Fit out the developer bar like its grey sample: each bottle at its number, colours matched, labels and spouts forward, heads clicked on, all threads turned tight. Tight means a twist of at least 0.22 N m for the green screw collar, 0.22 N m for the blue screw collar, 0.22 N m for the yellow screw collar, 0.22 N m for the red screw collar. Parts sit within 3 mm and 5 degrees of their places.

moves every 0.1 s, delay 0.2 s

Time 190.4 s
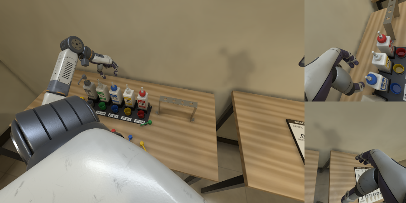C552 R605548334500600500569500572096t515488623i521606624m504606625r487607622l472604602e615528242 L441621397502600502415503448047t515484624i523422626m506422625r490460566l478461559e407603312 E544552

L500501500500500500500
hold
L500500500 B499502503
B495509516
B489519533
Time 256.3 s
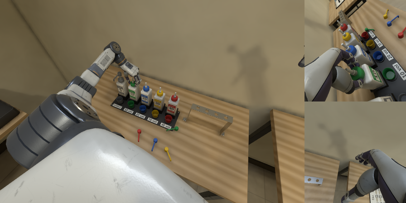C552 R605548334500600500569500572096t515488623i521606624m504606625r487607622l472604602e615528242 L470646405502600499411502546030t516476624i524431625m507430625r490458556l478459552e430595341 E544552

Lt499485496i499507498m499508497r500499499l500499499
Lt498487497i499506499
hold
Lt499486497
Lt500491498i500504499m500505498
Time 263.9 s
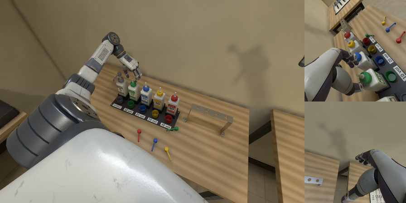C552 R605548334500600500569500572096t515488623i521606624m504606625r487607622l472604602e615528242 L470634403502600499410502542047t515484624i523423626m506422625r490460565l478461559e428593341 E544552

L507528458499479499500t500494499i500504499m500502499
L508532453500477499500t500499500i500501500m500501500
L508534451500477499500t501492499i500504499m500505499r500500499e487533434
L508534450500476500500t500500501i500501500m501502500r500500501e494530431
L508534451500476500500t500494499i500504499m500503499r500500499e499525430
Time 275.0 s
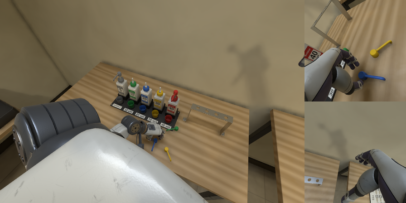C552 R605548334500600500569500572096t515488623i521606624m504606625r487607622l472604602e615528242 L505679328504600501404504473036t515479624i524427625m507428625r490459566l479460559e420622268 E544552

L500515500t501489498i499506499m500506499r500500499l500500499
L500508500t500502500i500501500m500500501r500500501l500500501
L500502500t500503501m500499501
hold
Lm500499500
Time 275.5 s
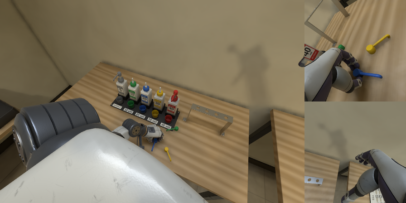C552 R605548334500600500569500572096t515488623i521606624m504606625r487607622l472604602e615528242 L505686328504600501404504473024t516471623i523432625m507432625r490460565l479461559e421623269 E544552

Lt500495500i500504500m500506499
Lt500494500
Lt500494500i500504500
Lt500495500i500504500m500504500
Lt500496500i500504500m500504500
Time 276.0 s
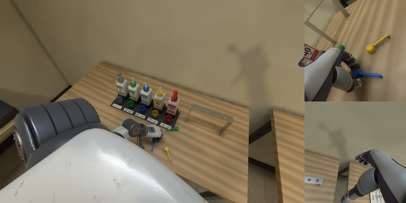C552 R605548334500600500569500572096t515488623i521606624m504606625r487607622l472604602e615528242 L505686328504600501404504473022t515472625i524434625m507435625r490460566l479461560e421623269 E544552

Lt500501500i500505500m500499500
Lt500496499i500501500m500501500l500500499
Lt501489497i499502499m499504499r500500498l500500498
L500499500t501487496i499503498m499505498r500500497l501500497
L500489502t501489497r500500497
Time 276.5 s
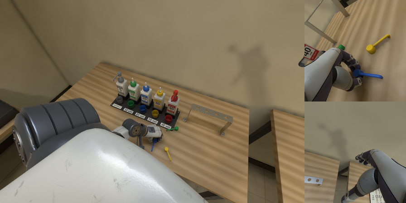C552 R605548334500600500569500572096t515488623i521606624m504606625r487607622l472604602e615528242 L505686328504600501404504473019t515471625i524437626m507436625r490460566l479461559e421623269 E544552

L499477506i499506499m500506498r500500497l501499497
L497467518i499506499r500500497e496499514
L494461530499501500500t500490497r500500497l500500498e495499527
L492460539499502500500t500489497r500500497l500500498
L491461546500502501500i499506498l500500498
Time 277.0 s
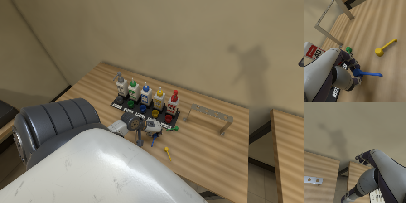C552 R605548334500600500569500572096t515488623i521606624m504606625r487607622l472604602e615528242 L504675334504600501404504473017t515469624i523436626m506437625r490460561l479460555e419622272 E544552

L490461548500502501500r500499497l500499498
L490462548500502500500t501488497l500499498
L490461548500502500500m500506497
L491462547500502500500i500506498r499499499l500499499e504488543
L491462547500502500500t501487496l500499499
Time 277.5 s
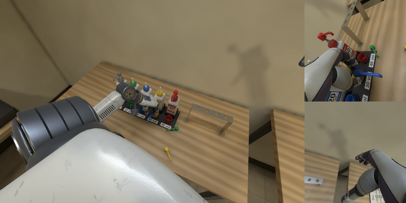C552 R605548334500600500569500572096t515488623i521606624m504606625r487607622l472604602e615528242 L499654358504600501403504477017t515469624i523437625m506437625r490459557l479459552e416618295 E544552

L490463547500502500500m500506498r500499499
L490463547500502500500t501486496r500499499
L491465544i499506498m500507498
L492472537500501500500i498507498r500499499
L494481530t501486496
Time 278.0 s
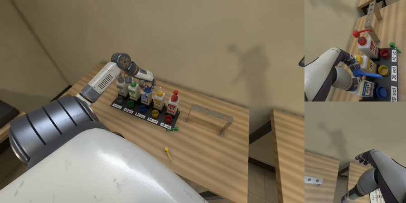C552 R605548334500600500569500572096t515488623i521606624m504606625r487607622l472604602e615528242 L493633384504600500402504481017t515469624i524437625m506437625r490458556l478458551e419609318 E544552

L496496519501501500500m499507497
L498506509
L499507503
hold
hold
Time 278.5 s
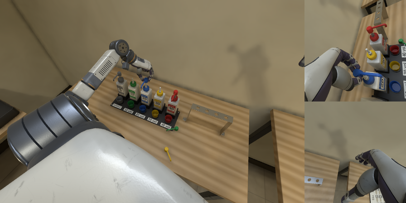C552 R605548334500600500569500572096t515488623i521606624m504606625r487607622l472604602e615528242 L491629395504600501402504482016t515469624i523437625m506437625r490457556l478458551e422603328 E544552

hold
L500502500500501500500
L499505500501502500500
L499507500
L499507499
L500504499
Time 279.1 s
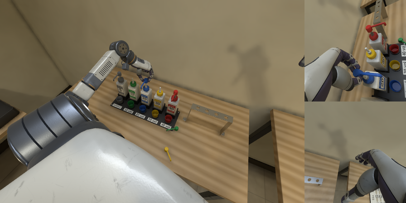C552 R605548334500600500569500572096t515488623i521606624m504606625r487607622l472604602e615528242 L491630395504600501401504484016t515469624i523437625m506437625r490457556l478458551e422604328 E544552

L500502500
hold
hold
Lt501482494i499509497m500508496r499500501
L500503500t503472489i498514495m500513494l500501501
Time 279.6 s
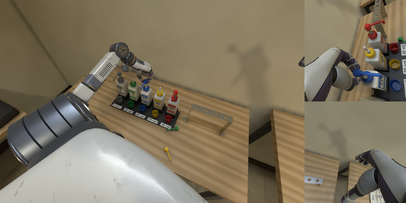C552 R605548334500600500569500572096t515488623i521606624m504606625r487607622l472604602e615528242 L491631395504600502401504484016t515469624i523437625m506438625r490457556l478458551e422604328 E544552

L500506500t504466485i498517494m500516493
L500511500
L500515500m499516493r500500499l500499499
L500516500
L499516500
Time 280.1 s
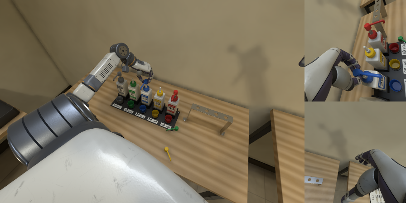C552 R605548334500600500569500572096t515488623i521606624m504606625r487607622l472604602e615528242 L491632396504600502401505484015t515468624i524438625m507438625r489457557l478459552e422605328 E544552

hold
L500515500
hold
L500513500t505464483i497517494m499517493r500499500
L500508500t506463481i496518493m499518492
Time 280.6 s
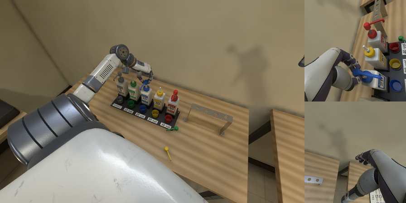C552 R605548334500600500569500572096t515488623i521606624m504606625r487607622l472604602e615528243 L491633396505600503401505484014t514467624i524438625m506438624r490457556l478458551e422605328 E544552

L500502500t504471487i497514495m499514494
L500501501t501490497i499505499m500505498r500501500
Lt500501500i501499500m500499500
Lt500503500i500497500m501497500
Lt500504500i500496500m500496500
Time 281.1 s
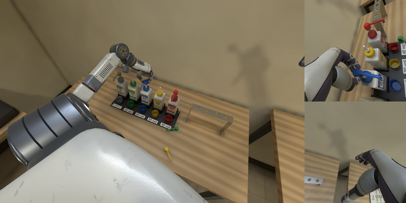C552 R605548334500600500569500572096t515488623i521606624m504606625r487607622l472604602e615528242 L491633395504600502401504484016t514468624i524437625m506437625r490457556l478458551e422604327 E544552

hold
Li500499500m500498500
Lt501502500r500501504l501502503
L500499499500501500500i500499500r500501503l501503505
L500498499499503500500i499499500r500501507l500501503
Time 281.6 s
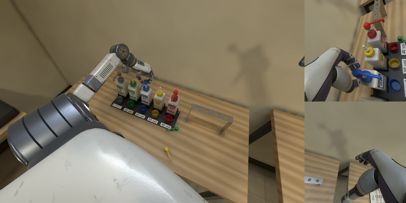C552 R605548334500600500569500572096t515488623i521606624m504606625r487607622l472604602e615528242 L490633395504600502401504484024t514473624i524433625m506433625r490458556l478458551e422604327 E544552

L500496500499504500500r500501505l501501505
L500497501r500500504
Lr500500502l501501504
Lr500500502
Lt500496500i500504500m500504500
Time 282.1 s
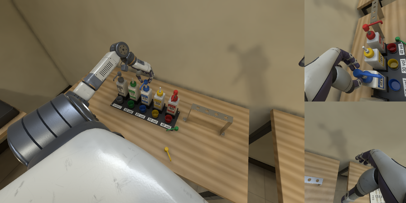C552 R605548334500600500569500572096t515488623i521606624m504606625r487607622l472604602e615528242 L490632395504600501401504488026t515474624i523432625m506433625r490459564l479461558e422604328 E544552

hold
Li500504500m500504500r500500501
Lt500497500i500504500m500504500
Lt500502500i500505500m500499500
Lt501494499i500503499m500502499
Lt502478493i499508497m500509496r500500497l500499498
Lt504465485i497514494m499516493l501500497
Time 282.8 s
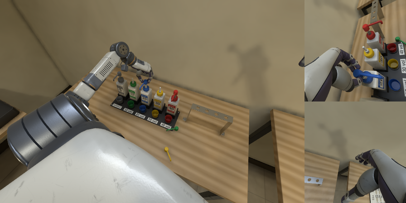C552 R605548334500600500569500572096t515488623i521606624m504606625r487607622l472604602e615528242 L490632395504600501401504488019t515472624i524438626m506437625r490460566l479461559e422604328 E544552

L500501500t503474490i498512496m499512495r500500497l501500497
L500504500t503474490i498515495m499514495r500500497l501500497
L500507500t503474489m500514494r500500497
L500510500t504471488i497516494m500515494r500500497l500500498
L500513500t504467485i496517493m500516492r500500497l500500498
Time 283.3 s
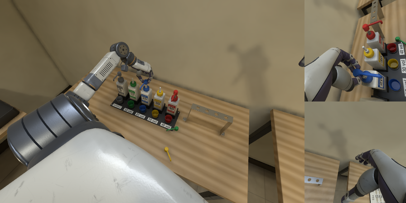C552 R605548334500600500569500572096t515488623i521606624m504606625r487607622l472604602e615528242 L491632395504600501401504488015t515468624i524438625m505438625r490460562l479461556e422604328 E544552

L500516500t505464482i496519492m500518491l500499498
L499519500r500499497l500499498
L499518500498501501500
Ll500499499
hold
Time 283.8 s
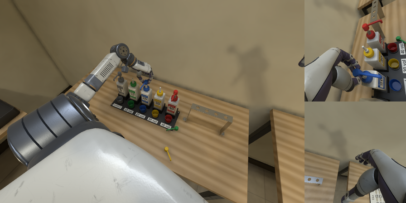C552 R605548334500600500569500572096t515488623i521606624m504606625r487607622l472604602e615528243 L491634396505600502401505488014t515468623i524438625m506438624r490459558l479460553e423604329 E544552

Lm499517492r500499499l500499499
L500513500
L500507500
L499502500499499501500
L500501500499494501500
L500501500499489500500
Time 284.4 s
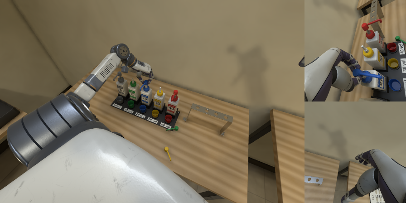C552 R605548334500600500569500572096t515488623i521606624m504606625r487607622l472604602e615528243 L491634396504600501401505488015t515468623i524438625m507438624r490458556l478459551e423604329 E544552

L499501499500491500500r499499500
hold
hold
Lt505470487i497515494m498515493r500499499
Lt504480493i498510497m499510496
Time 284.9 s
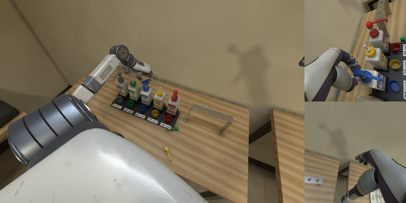C552 R605548334500600500569500572096t515488623i521606624m504606625r487607622l472604602e615528242 L490633395504600501403504477015t514468623i524439625m507438624r490457556l478459551e421605326 E544552

Lt501493498i499503499m500504499
L500502500t500501500i500499500m501499500r500501500
Lt500503500i500497500m501497500
Lt500504500i500495500m501496500
Lt501508500i500491500m500492500r500502503l500501504
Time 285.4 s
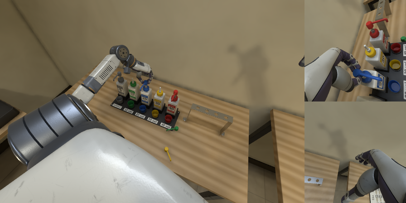C552 R605548334500600500569500572096t515488623i521606624m504606625r487607622l472604602e615528242 L490634395504600501403504477017t514470624i524437625m507437625r490457556l478458551e421605326 E544552

Li500494500r500502506l500501503
L500499500t501504500m499497500r500501505l501502505
L500497500l500500503
L500488500t501500501m499501501r500500502l500500503
L501480499r500500502l500500503
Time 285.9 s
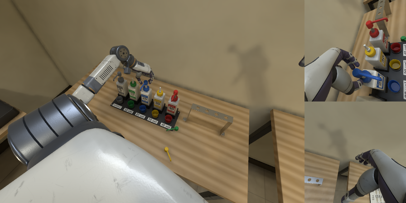C552 R605548334500600500569500572096t515488623i521606624m504606625r487607622l472604602e615528242 L490634395504600501403504477034t514478624i524429625m507428625r490460561l478460555e421605326 E544552

L503478493500498500500r500500502l500500502
L505482485499496500500r500500502l501500501e498502496
L509492475500494500500r500500502l501500501
L513504465500492500500m500499500r500500502
L516517457500490500500l500501501
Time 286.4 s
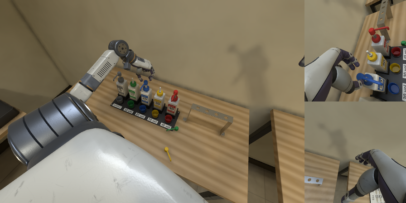C552 R605548334500600500569500572096t515488623i521606624m504606625r487607622l472604602e615528242 L492625392504600501403504474033t515478625i524429625m506429626r490460564l478460558e420604326 E544552

L518526453500488500500
L518530452500488500500
L518532452500488500500t500501500i499499501e506525454
L517533453499488500500e510525451
L518533453500488500500i500499500
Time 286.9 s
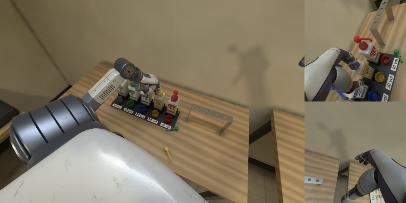C552 R605548334500600500569500572096t515488623i521606624m504606625r487607622l472604602e615528242 L500634369503600502410504456034t515478625i524429625m506428626r490460566l478461560e418614309 E544552

L518533454500489500500
L517533454500489500500
L517534453500488500500
L517533454500488500500m500499500e511503450
L517533454500488500500e500497468
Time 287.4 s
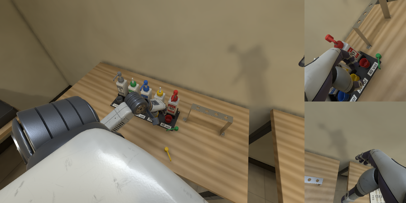C552 R605548334500600500569500572096t515488623i521606624m504606625r487607622l472604602e615528242 L510653344503600502422504437035t515478625i524428625m506428626r490460566l478461560e425625281 E544552

L516533455500489501500e495495481
L514532461500490500500e497497490
L512530469501492500500e498499498
L507526482e497500506
L503520493500498500500e498500506
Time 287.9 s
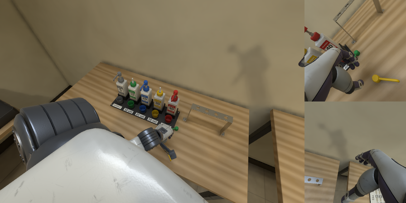C552 R605548334500600500569500572096t515488623i521606624m504606625r487607622l472604602e615528242 L519670320503600502437504422036t515478625i524428625m506427626r490460566l478461560e427625264 E544552

L500512499
hold
hold
hold
hold
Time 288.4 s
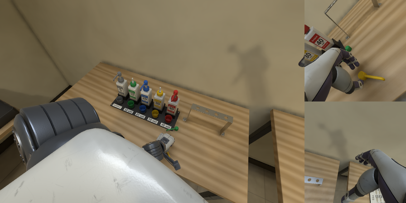C552 R605548334500600500569500572096t515488623i521606624m504606625r487607622l472604602e615528242 L520679315502600503441504419036t515478625i524428625m506427626r490460566l478461560e427625265 E544552

L499508500
L499516501t500498500i500501500m500501500
L499518501t500493499i499503500m500503499r500500499l501500499
L500515500t500499500i500501500m500501500r500500501l501500500
L500509500i500501500m500501500r500500501
hold
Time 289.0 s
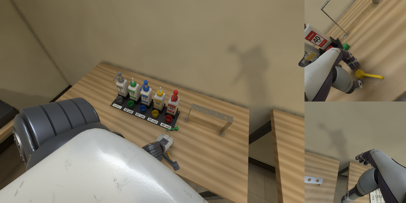C552 R605548334500600500569500572096t515488623i521606624m504606625r487607622l472604602e615528242 L520684315502600503441504419032t515476624i524429625m506429625r490460566l479461560e427625265 E544552

Lt500501500
hold
Lt500495500i500505500m500505500
hold
Lt500495500i500505500m500505500
Lt500495500i500505500m500505500
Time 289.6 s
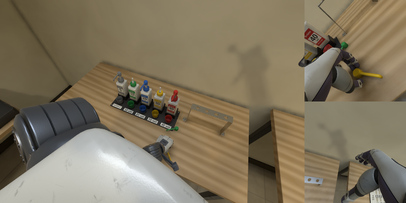C552 R605548334500600500569500572096t515488623i521606624m504606625r487607622l472604602e615528242 L520687315502600503441504419027t515474625i524432625m506432625r490460567l479461560e427625265 E544552

Lt500496500i500505500m500505500
Lt500501500i500506500m500505500
Lt500496499i500502499m500502499r500500499
Lt501489497i499503498m500503498r500500497l500500498
Lt502483495i499504498m500504497l500500497
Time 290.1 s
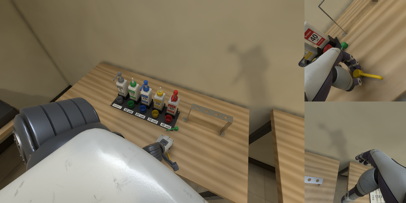C552 R605548334500600500569500572096t515488623i521606624m504606625r487607622l472604602e615528242 L520687315502600503441504419019t515472625i524439626m506438626r490460567l479461560e427625265 E544552

Li499506498m500506497r500500497
L500498500t501486496i499507498r500500497l501500497
L498492500500501500500i498508498r500500497
L494484501500503500500r500500497l501499498
L489475507500506500500r500500497l500500498
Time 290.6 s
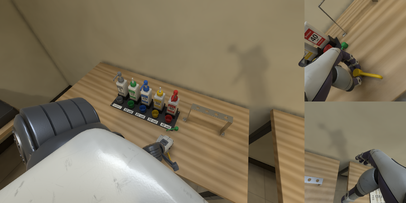C552 R605548334500600500569500572096t515488623i521606624m504606625r487607622l472604602e615528242 L520686315502600503441504419016t515469624i524437625m506438625r490460562l479461556e427625265 E544552

L484467514500509500500
L483461523500511500500r500499497l500500498
L484457531500513500500e469478559
L488456538500514500500e473472569
L491458542500514500500r499499499l500499499
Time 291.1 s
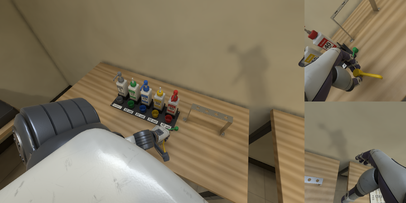C552 R605548334500600500569500572096t515488623i521606624m504606625r487607622l472604602e615528242 L513669323503600503429504429016t515469624i523437625m506438625r490460558l479461553e416620277 E544552

L494460545499514500500
L496461546499513500500
L497462547500513500500r500499499l500499499
L498464548500513500500
L500466549499513500500
